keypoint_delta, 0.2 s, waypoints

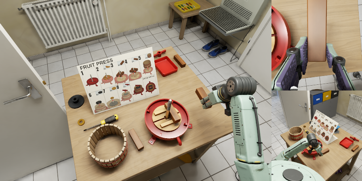R 325 692 439, -7 94 33, 97 -1 24, 31. Base. Camera 857, -3 80 60, 100 4 0

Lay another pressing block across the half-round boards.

R460492458504499500488500498 B500500500
